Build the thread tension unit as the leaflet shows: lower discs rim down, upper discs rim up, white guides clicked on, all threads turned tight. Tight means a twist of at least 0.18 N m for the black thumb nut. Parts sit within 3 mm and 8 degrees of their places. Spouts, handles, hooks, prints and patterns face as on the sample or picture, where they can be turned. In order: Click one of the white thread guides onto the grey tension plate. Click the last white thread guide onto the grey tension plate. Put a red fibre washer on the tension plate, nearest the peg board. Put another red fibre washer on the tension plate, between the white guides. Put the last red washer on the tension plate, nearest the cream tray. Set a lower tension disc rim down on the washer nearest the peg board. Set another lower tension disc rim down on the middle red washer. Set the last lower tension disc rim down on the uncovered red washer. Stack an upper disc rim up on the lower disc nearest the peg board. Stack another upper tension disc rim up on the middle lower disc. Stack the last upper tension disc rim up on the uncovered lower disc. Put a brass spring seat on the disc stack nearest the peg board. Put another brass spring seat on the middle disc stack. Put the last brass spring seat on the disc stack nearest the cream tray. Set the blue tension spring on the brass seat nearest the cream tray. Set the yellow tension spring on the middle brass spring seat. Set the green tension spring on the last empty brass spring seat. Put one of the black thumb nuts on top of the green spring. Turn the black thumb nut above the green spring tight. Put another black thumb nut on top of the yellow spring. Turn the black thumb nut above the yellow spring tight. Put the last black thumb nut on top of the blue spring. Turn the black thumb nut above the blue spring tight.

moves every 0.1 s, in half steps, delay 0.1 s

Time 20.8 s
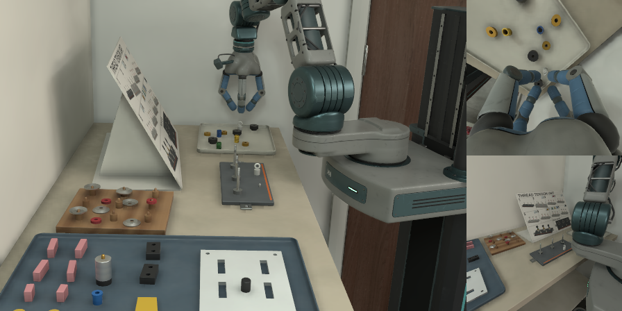C518 R510604683501600505501495600026t500478657i522500657m500523657r478500657e537515617

R501510503500504500500
R501512504
R499512504500502500500
R499510502
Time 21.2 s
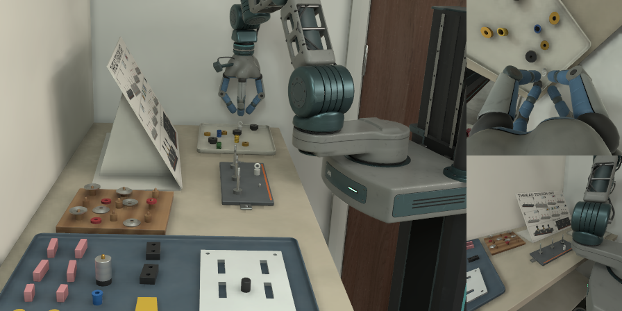C518 R510606683500600505503495600026t500478657i522500657m500523657r478500657e537515618

R501510503500502500500
R501510504500504500500
R499512504
R499512502
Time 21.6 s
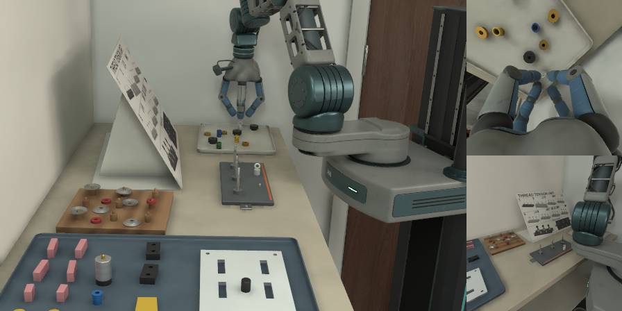C518 R510608684500600505505495600026t500478657i522500657m500523657r478500657e536516619

R500512500
R500510500
R500510500
R500512500
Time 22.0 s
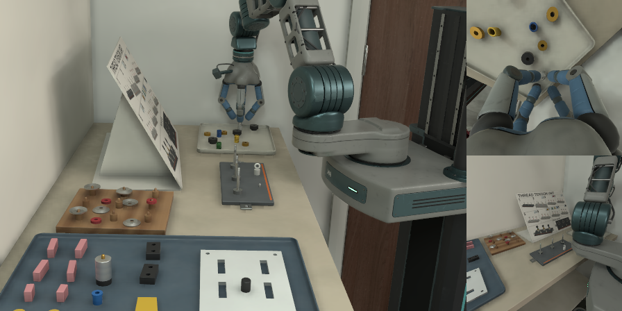C518 R510611684500600505505495600026t500478657i522500657m500523657r478500657e536517620

R500512500
R500510500
R500510500
R500512500
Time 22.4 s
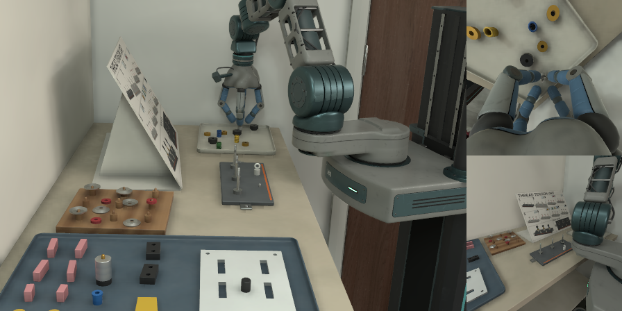C518 R510613684500600505505495600026t500478657i522500657m500523657r478500657e536518621

R500512500
R500512500
R501508498
hold
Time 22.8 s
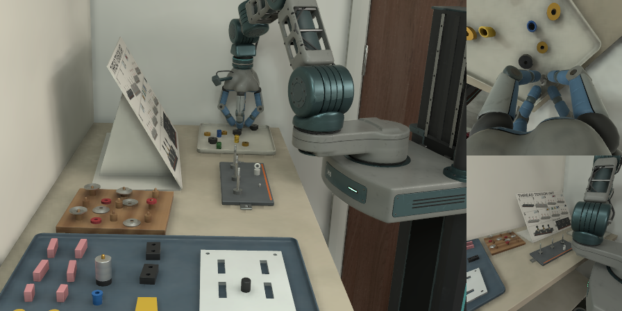C518 R510616684500600505505495600026t500478657i522500657m500523657r478500657e535518622

R500500500
hold
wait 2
Rt500507501m500495500
hold
